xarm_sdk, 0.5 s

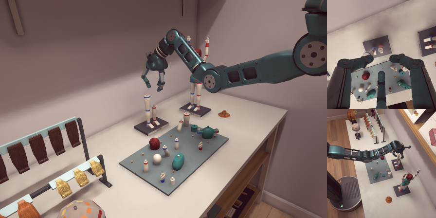R 711 -49 226, 18 -5 -98, -74 -67 -10, 44, tips 0 -30 152, 26 15 152, -27 15 152. Base. Camera -10 674 596, 61 -66 -44, -74 -67 -2
arm.set_servo_cartesian([711.0, -48.7, 226.3, -174.3, -8.8, -48.5])
arm.set_gripper_position(255)
arm.move_thumb(0.0, -30.2, 152.3)
arm.move_index(26.4, 15.2, 152.1)
arm.move_middle(-26.7, 15.4, 152.4)
base.move(0.0, 0.0, 0.0)

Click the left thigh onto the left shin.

arm.set_servo_cartesian([658.0, -93.6, 190.1, -176.1, -8.3, -63.6])
arm.set_gripper_position(253)
arm.move_thumb(0.0, -29.6, 152.3)
arm.move_index(26.7, 14.8, 152.1)
arm.move_middle(-26.6, 15.9, 151.7)
